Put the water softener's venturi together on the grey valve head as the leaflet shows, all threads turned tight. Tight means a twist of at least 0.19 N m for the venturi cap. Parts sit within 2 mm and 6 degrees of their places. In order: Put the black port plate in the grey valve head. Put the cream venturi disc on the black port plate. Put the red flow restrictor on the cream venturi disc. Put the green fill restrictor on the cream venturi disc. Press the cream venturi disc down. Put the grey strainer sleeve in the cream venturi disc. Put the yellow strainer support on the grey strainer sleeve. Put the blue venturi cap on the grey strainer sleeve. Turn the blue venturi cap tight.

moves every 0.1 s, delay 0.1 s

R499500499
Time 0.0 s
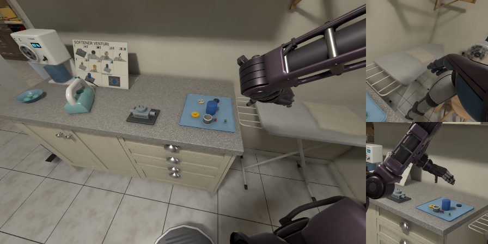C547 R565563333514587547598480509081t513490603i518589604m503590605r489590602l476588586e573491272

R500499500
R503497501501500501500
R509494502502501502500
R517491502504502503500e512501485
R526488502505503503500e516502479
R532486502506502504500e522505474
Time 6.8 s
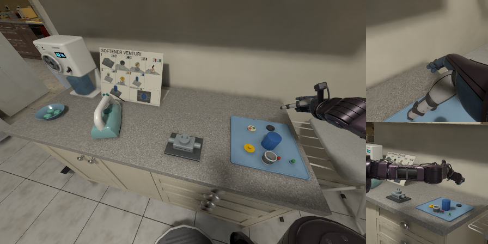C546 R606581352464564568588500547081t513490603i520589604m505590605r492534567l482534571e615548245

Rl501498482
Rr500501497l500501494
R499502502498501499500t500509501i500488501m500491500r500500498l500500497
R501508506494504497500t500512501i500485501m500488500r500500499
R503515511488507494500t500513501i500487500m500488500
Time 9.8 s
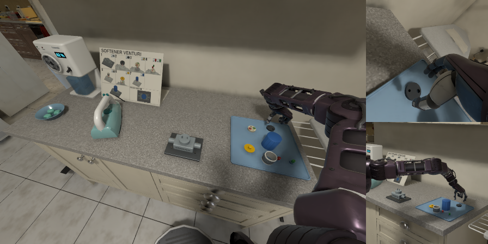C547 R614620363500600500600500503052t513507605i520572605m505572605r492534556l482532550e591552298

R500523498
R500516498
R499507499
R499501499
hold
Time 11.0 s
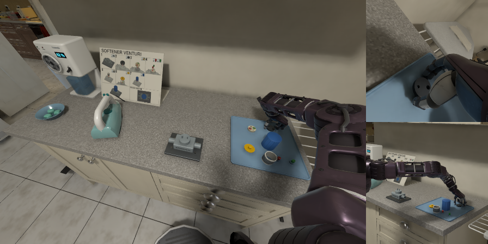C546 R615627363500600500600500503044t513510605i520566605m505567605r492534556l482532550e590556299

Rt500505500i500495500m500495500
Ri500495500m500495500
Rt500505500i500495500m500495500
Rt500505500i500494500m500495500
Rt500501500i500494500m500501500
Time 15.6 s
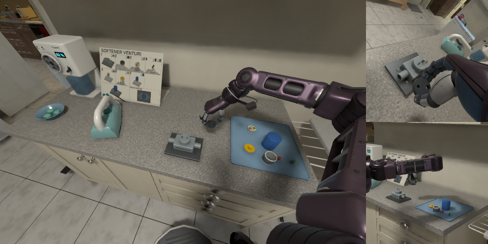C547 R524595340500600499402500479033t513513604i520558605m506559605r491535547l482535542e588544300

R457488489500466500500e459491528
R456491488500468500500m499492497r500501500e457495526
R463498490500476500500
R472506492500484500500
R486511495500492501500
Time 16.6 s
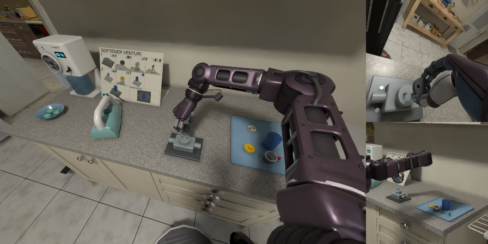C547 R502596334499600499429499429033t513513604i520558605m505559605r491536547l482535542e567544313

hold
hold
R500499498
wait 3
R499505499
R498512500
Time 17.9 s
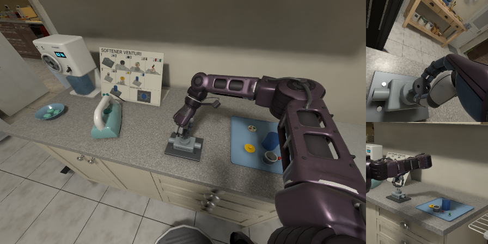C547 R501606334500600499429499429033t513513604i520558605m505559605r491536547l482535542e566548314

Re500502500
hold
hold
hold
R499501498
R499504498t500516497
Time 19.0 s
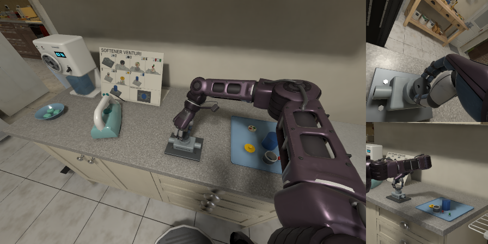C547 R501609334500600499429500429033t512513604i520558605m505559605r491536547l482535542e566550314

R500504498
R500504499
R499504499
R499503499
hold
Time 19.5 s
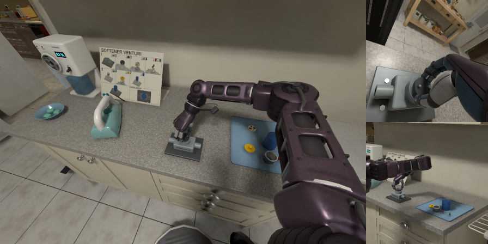C547 R501611334500600499429500429033t512513604i520558605m505559605r491536547l482535542e566551314

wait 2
Rt501508499i499496499m500496499
Rt500501500i500499500m500499500
Rt500498500i500502500m500502500
Rt500496500i500504500m500504500
Rt500491500i500514500m500513500r500500501l500500501
Rm500512500r500497503l500498504
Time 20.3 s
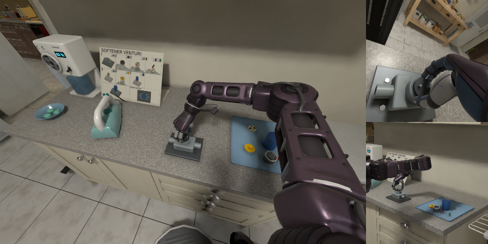C547 R501611334500600499429500429048t512506605i520567606m505567605r491536547l481535543e566551314

Rt500497500i500509500r500498505l500499503
Rt501501500r500499503l501498505
Rt501503500r500500502
R499499499r500500502l501499503
R499494499t500501500
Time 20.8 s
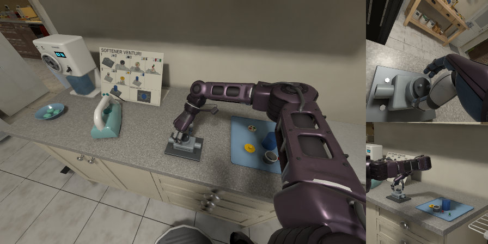C547 R501611334500600499429500429054t513506605i520572606m505573605r491534552l482533548e566551314

R500485499500502500500r500500502l500500501
R507478500504507500500r500500502l500500501
R520474503511515501500e536478481
R530478505518521501500r500500502
R535485506524523500500
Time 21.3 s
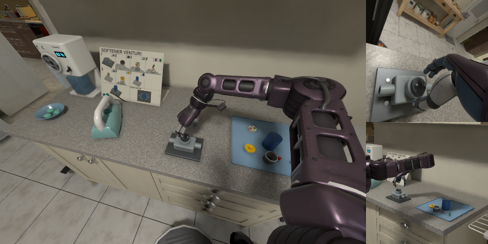C547 R511601337501598518415511449053t513506605i520572606m505573605r492534555l482533550e578544307

R533494505526523500500
R529498505526523501500
R528499505526523503500
R529500506526523504500
R530501507524524505500
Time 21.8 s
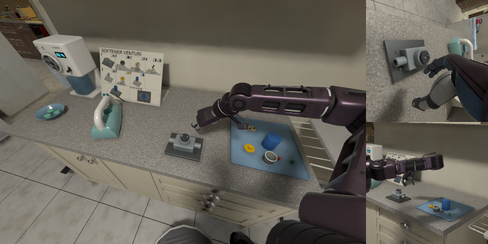C547 R526600341512583555402520491053t513506605i520572606m505573605r492534556l482533550e598544289

R532501509522527507500
R534500510519528511500
R536500511514529514500
R538500512510530516500
R538500513509530517500
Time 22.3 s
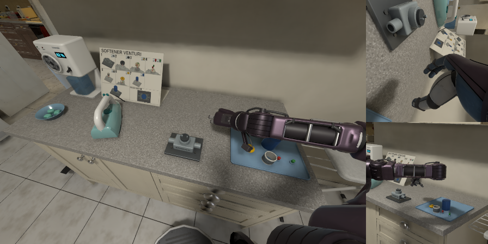C546 R547600348530569565413492549053t513506605i520572606m505573605r492534556l482533550e608553275

R537499512508529518500
R537499512506529519500
R536499512501528520500
R535498513496527521500
R533498512491525522500
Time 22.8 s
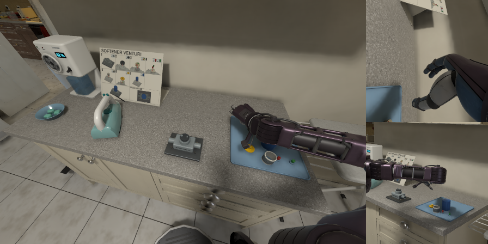C546 R565600353535578552451468581053t513506605i520572606m505573605r492534556l482533550e610555269

R531499512487523522500
R531501512485523522500
R531503512484523521500
R532508512483523520500
R532515512483523519500
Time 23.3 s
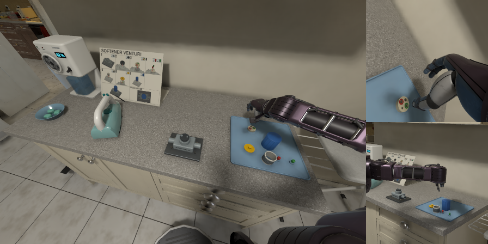C547 R581602359514598517500483599054t513506605i520572606m505573605r492534556l482533550e610554271

R526523509486521516500
R516530505491516510500
R507529502495510504500
R501522500499505501500
R500513499
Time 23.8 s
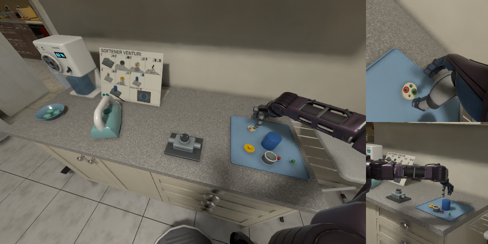C547 R589615361499600500527501596053t513506605i520572606m505573605r492534556l482533550e607555277

Re498497503
R499501499
hold
Re500497502
hold
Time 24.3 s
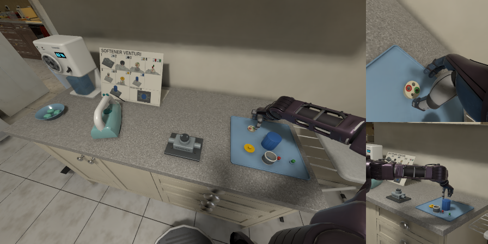C547 R589617361499600500527500596053t513506605i520572606m505573605r492534556l482533550e607555277

hold
hold
R498505500
R498512501499500499500
R498519501
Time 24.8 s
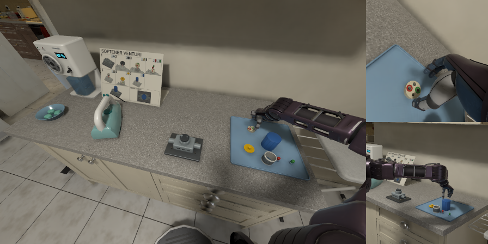C547 R589620361500600500527500596053t513506605i520572606m505573605r492534556l482533550e606555278

R498520501
R498517500
R499512499
hold
hold
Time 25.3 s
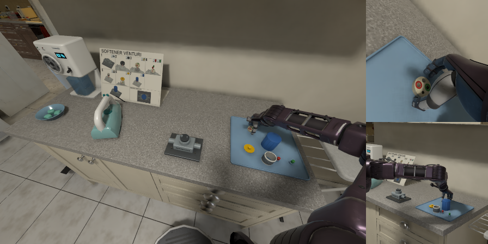C547 R589628361500600499527501596053t513506605i520572606m505573605r492534556l482533550e605557281

R499500500
hold
R499499499500499500500
R499499499m501500500
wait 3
Rt500505500i500496500m500495500
hold
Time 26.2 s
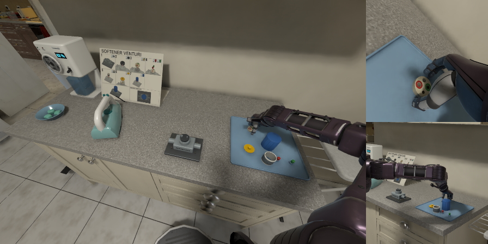C547 R589628361500600499526501597052t513507605i520572606m506572605r492534556l482533550e605557281

Ri500496500m500495500
Rt500504500i500496500m500495500
Rt500504500i500495500m500495500
Rt500504500i500495500m500495500
Rt500504500i500494500m500495500
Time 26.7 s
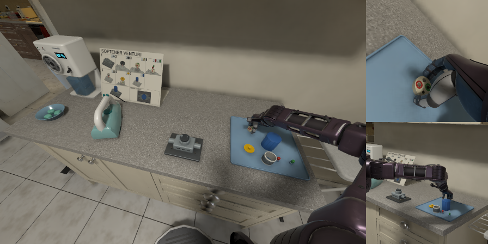C547 R589628361500600499526501597038t513514605i520565606m506563605r492534556l482533550e605557281

Rt500504500i500494500m500495500
Rt500499500i500494500m499500500
Rt500504499i500498499m500499499
Rt500510499i499496499m500496499r500500498l500500499
Rt501516497i499495498m500494498l501500498
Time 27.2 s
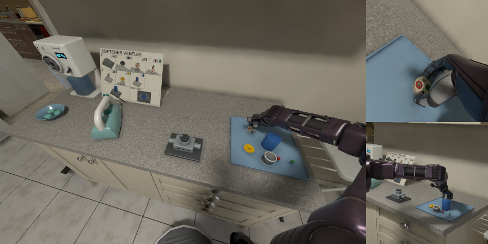C547 R589628361500600499526501597035t513513605i520561606m505562605r492534556l482533550e605557281

Rt501512498i499495499m500495499r500500497
Ri499494499m500494499l501501498
Rt501511498i499493499r500500498l501500498
Rr500500498
Rt501512498m500494498r500500498l500500498
R497495499t501513498r500500498l500500498
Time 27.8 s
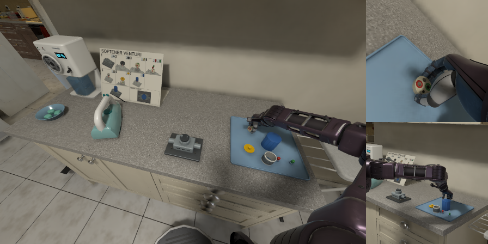C547 R589628361500600499526501597033t513515604i520561605m505561605r492533552l483533546e605557281

R494487498500498500500r500500498
R483481495500494500500r500500498l500501498
R467478489500490500500t501514497m500494498r500501498
R454478486500485500500i499493498
R446481484500480500500t501515497i499492498m500493498l500501499
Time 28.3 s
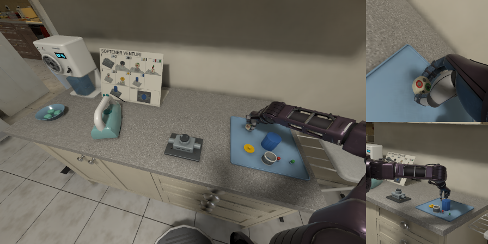C547 R579620358500600500516500599033t513515604i520561605m505561605r492534548l482534544e606555278

R442483483500477500500t502516497r500501499
R442485482500475500500
R442485482500474500500
R442485483499473500500
R441485483499472500500
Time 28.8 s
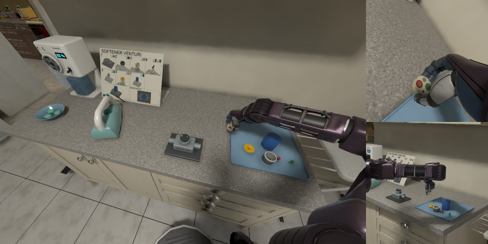C547 R550612350501600500473500596033t513515604i520561605m505561605r492535547l482535543e603554283

R441486483500472500500t501516497r499501499
R441486482500474501500
R442485482499475501500
R443486483499478500500
R445488483500481500500
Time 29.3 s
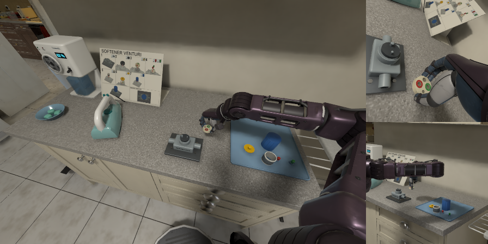C547 R517604340502600500429501571033t513515604i520561605m505561605r491536547l482535543e594552295

R451493485500485501500e472474524
R464502488500490501500
R478509493500495500500
R490514496
R498511499
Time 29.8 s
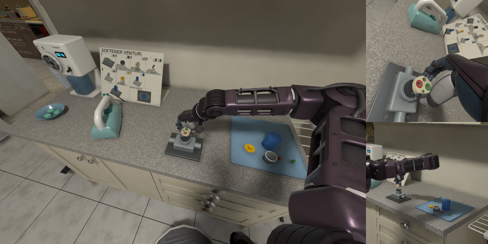C547 R501604335501600500419501558033t513515604i520561605m505561605r491536547l482535543e583547304

hold
R500501499
R499500499
hold
hold
R499500499500499500500
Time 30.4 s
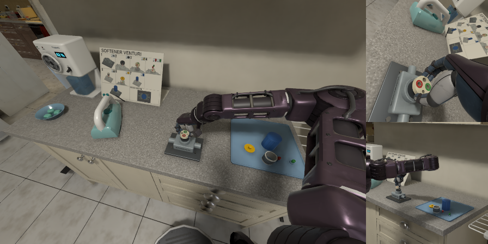C547 R501606335501600500419501558033t513515604i520561605m505561605r491536547l482535543e583547304

R500502499500498500500
R500504500500498500500
R500505500
R499505499500499500500
R499505499
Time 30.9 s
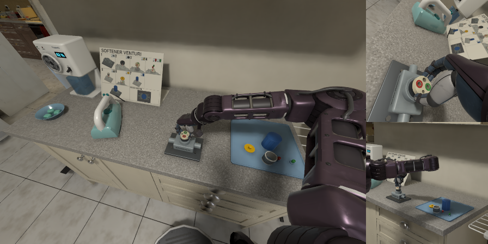C547 R501609335501600500417501556033t513515604i520561605m505561605r491536547l482535543e583549305

R499505499
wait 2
Rt500512498i499494499m500494498
Rt500504500i500498500m500498500
Rt500499500i500501500m500501500
Rt500497500i500503500m500503500
Rt500495500i500505500m500505500
Rt500491500i500511500m500511500r500500503l500500502
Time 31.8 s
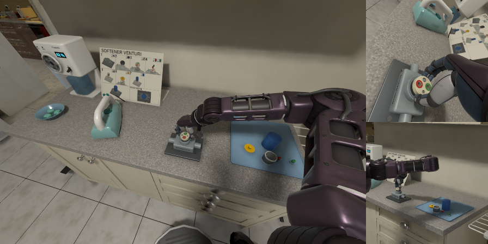C547 R501610335501600500417501556039t513512605i520564605m505564605r491536547l482535543e583549305

Rt500494500i500509500m500509500r500499503l500499503
Ri500505500r500498506l501498505
Rm500501500r500500504l500499503
Rr500500503l500500503
Rr500500502l500500501
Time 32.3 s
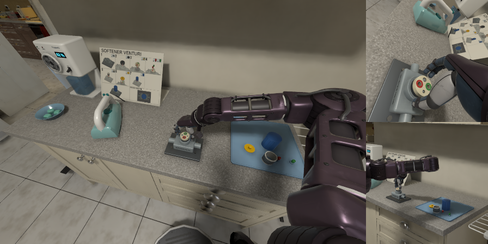C547 R501610335501600500417501556053t513506605i520572605m505572605r491535553l482533548e583549305

Rr500500502l500500501
R499498499l501500501
R499491499r500500501
R499483499
R499475499l500500501
R499472499r500499501
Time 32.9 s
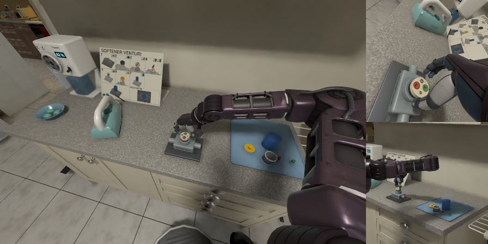C547 R501603335501600500417501556053t513506605i520572605m505572605r491534555l482533549e584546304

R499476499e501485497
R499483499
R499491499
R499497499
hold
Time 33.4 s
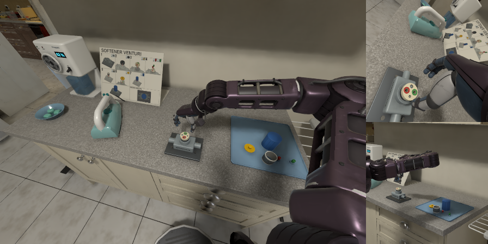C547 R501596335501600500417501556053t513506605i520572605m505572605r491533556l482533550e584542303

hold
Ri500501500
Rt500496501i498505501m499491498
Rt500490500i496512500m499472483
Rt500486499i495513499m499467467
Rt500487498i495511498m500476465
Ri498507498m500492476
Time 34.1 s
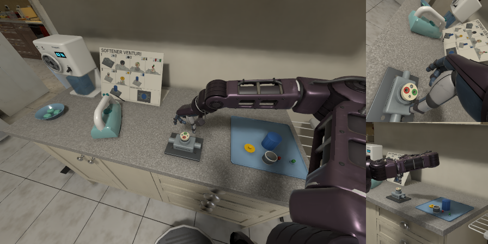C547 R501596335501600500417501556059t513491604i515588604m504537571r491533556l482533550e584542303

Ri498503499m501499489
Rm501499494
hold
R503499498500501500500t500512501i499488501
R511497497500503500500i499488501
